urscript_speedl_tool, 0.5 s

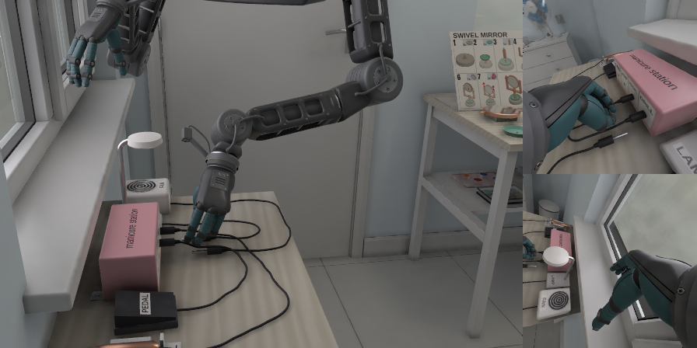R -330 245 1111, 0 100 0, -47 0 -88, 96, tips 15 -12 123, 21 106 124, 4 106 125, -13 107 122. L -130 506 893, -37 92 -7, -15 1 99, 2, tips 16 -41 122, 23 -58 124, 6 -57 124, -10 -40 63. Camera 539, 0 39 92, 100 -1 0

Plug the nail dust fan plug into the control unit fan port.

speedl(in_tool([0.000, 0.000, 0.000, 0.00, 0.00, 0.00]), a=5) # right
rq_move(0) # right
set_thumb([0.000, 0.000, 0.000]) # right
set_index([0.000, 0.000, 0.000]) # right
set_middle([0.000, 0.000, 0.000]) # right
set_ring([0.000, 0.000, 0.000]) # right
speedl(in_tool([-0.025, -0.028, 0.019, 0.00, -0.07, 0.01]), a=5) # left
rq_move(156) # left
set_thumb([-0.002, 0.038, 0.006]) # left
set_index([0.001, -0.036, 0.004]) # left
set_middle([0.000, -0.033, 0.004]) # left
set_ring([0.000, 0.000, 0.005]) # left
